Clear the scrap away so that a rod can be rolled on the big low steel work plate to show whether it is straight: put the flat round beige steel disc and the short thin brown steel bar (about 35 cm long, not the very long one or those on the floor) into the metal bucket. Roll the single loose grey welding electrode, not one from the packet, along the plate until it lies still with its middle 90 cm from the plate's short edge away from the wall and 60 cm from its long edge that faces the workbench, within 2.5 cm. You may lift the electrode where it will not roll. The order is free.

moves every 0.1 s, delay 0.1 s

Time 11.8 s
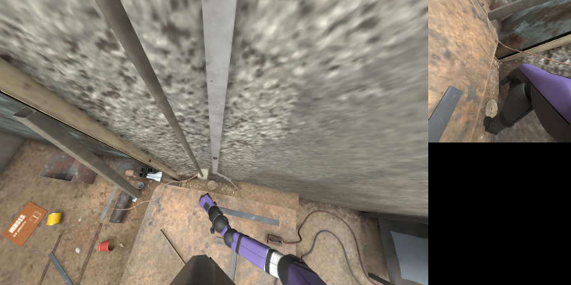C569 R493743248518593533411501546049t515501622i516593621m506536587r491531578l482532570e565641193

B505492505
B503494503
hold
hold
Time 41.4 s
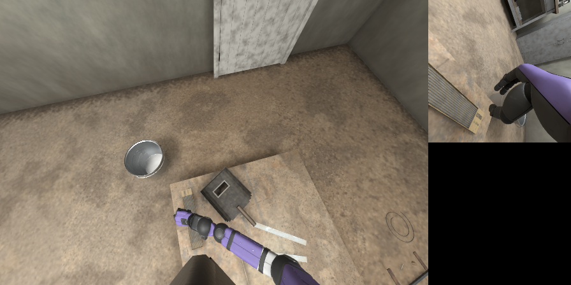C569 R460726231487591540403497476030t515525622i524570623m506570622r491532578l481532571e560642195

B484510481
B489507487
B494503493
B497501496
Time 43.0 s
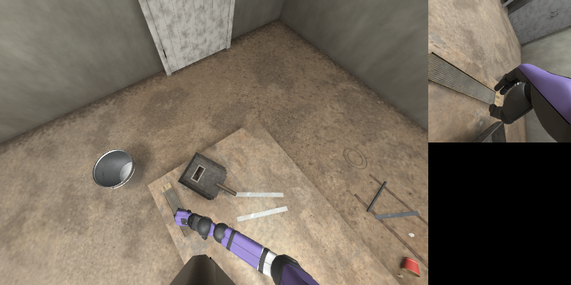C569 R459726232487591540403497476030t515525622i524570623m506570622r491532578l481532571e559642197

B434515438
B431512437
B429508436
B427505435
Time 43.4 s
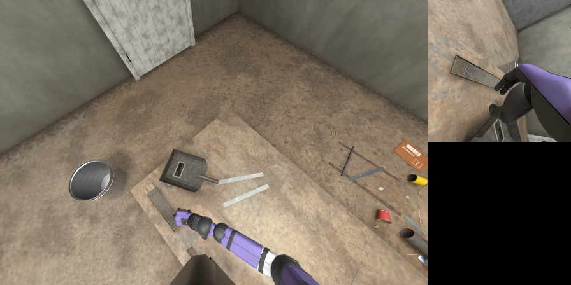C569 R459726231487591540403497476030t515525622i524570623m506570622r491532578l481532571e558642197

B427503435
B428499435
B431494437
B433491439
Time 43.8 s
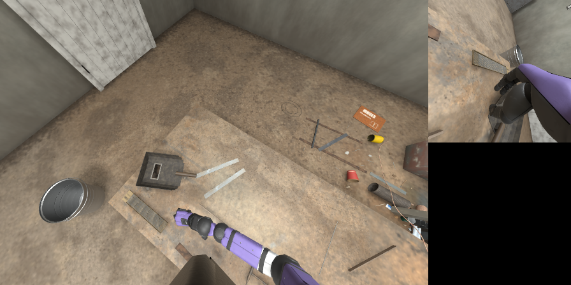C569 R459726231487591540403497476030t515525622i524570623m506570622r491532578l481532571e557642196

B437490441
B441488443
B446485447
B451484451
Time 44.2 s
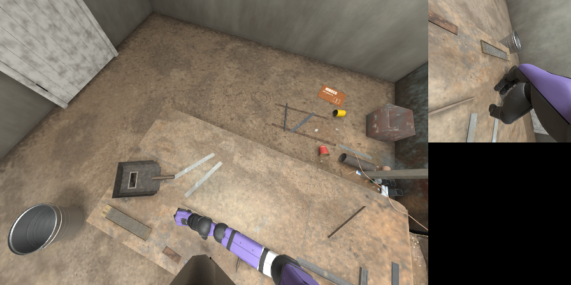C569 R460726231487591540403497476030t515525622i524570623m506570622r491532578l481532571e558642195

B456485456
B462485461
B468486466
B474488471
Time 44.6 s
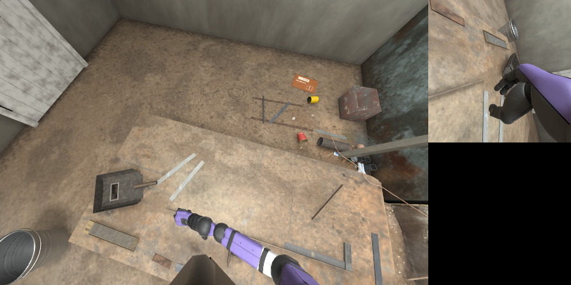C569 R460726231487591540403497476030t515525622i524570623m506570622r491532578l481532571e558642195

B480490476
B485492482
B490495489
B495497495
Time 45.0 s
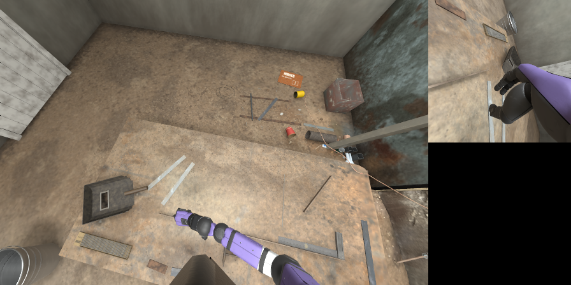C569 R460726231487591540403497476030t515525622i524570623m506570622r491532578l481532571e560642194

B498498497
B495497493
B489494487
B483490481
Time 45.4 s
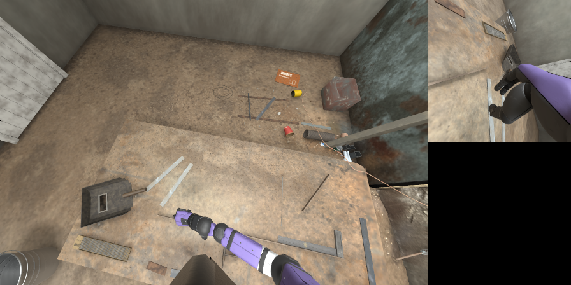C569 R459726232487591540403497476030t515525622i524570623m506570622r491532578l481532571e560642194

B478487475
B473483469
B469479464
B465476459
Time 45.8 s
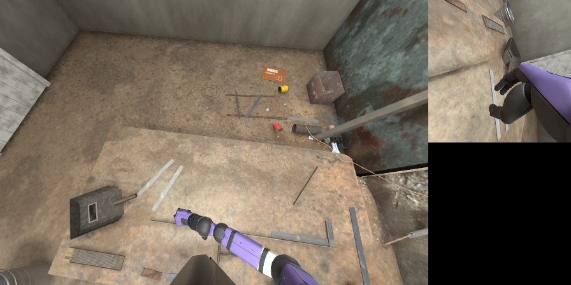C569 R459726231487591540403497476030t515525622i524570623m506570622r491532578l481532571e559642194

B462472454
B459468450
B456463447
B454458444
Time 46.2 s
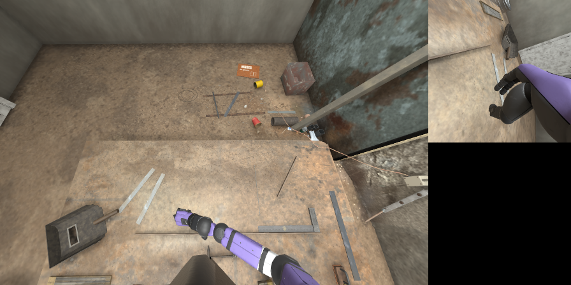C569 R459726231487591540403497476030t515525622i524570623m506570622r491532578l481532571e558642194

B454454441
B454450438
B454447436
B456443436
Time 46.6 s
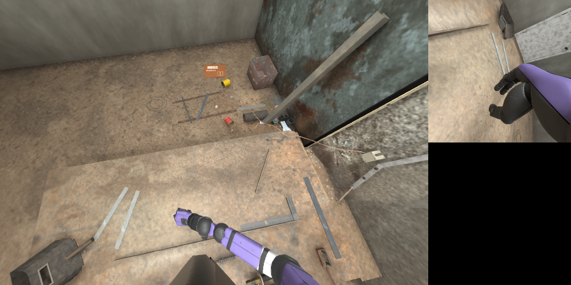C569 R459726231487591540403497476030t515525622i524570623m506570622r491532578l481532571e557642193

B459440436
B462438435
B465437436
B469437437
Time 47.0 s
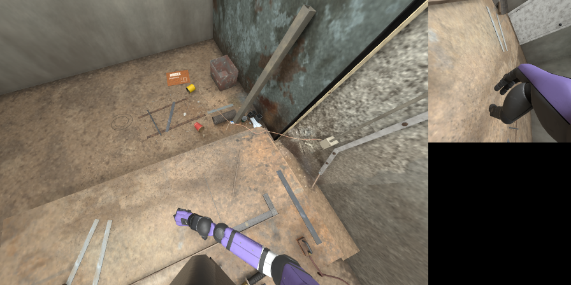C569 R459726231487591540403497476030t515525622i524570623m506570622r491532578l481532571e557642192

B473438439
B477440442
B482443445
B485446448
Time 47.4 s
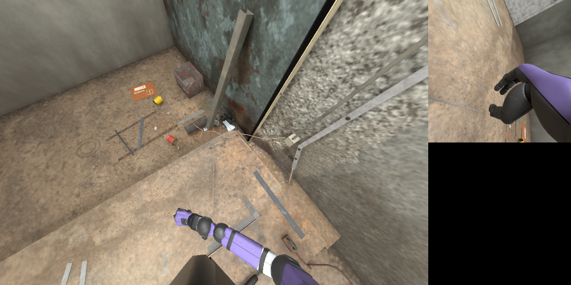C569 R460726231487591540403497476030t515525622i524570623m506570622r491532578l481532571e558642192

B488450451
B491454456
B494460461
B496465466
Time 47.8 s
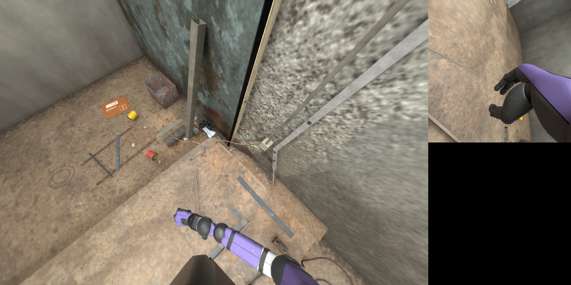C569 R460726231487591540403497476030t515525622i524570623m506570622r491532578l481532571e559642192

B497471471
B498477476
B499483482
B500488488
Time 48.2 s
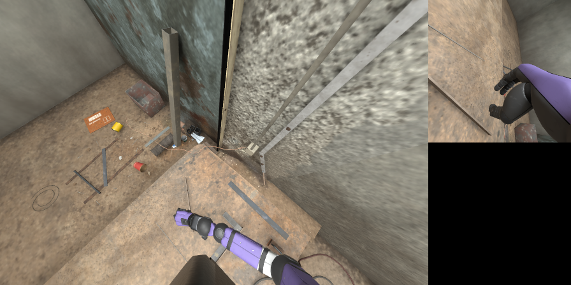C569 R460726231487591540403497476030t515525622i524570623m506570622r491532578l481532571e560642193

hold
hold
hold
hold
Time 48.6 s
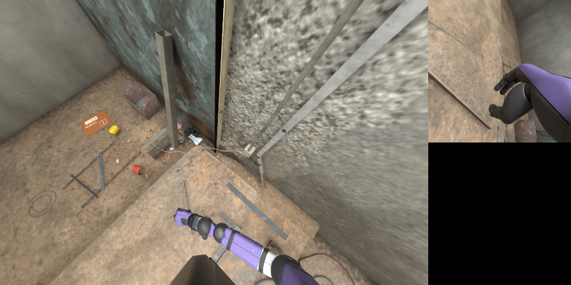C569 R459726231487591540403497476030t515525622i524570623m506570622r491532578l481532571e560642194

hold
hold
hold
R498511502
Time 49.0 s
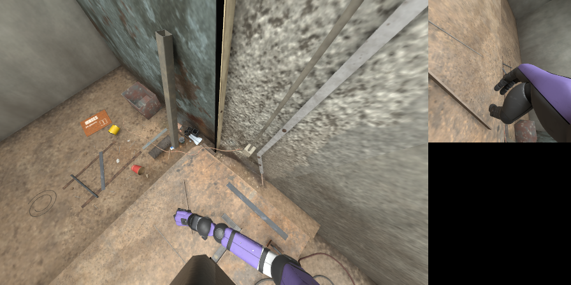C569 R459726231487591540403497476030t515525622i524570623m506570622r491532578l481532571e560642194

R496524506500500499500
R494534509
R493538511500500499500
R495540511500501499500
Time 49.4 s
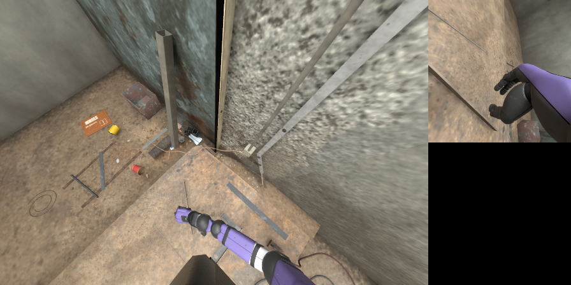C569 R458738234488591540403498476030t515525622i524570623m506570622r491532578l481532571e554644196

R497539511500501499500
R499533510500501499500
R500525507
R501514503499500499500
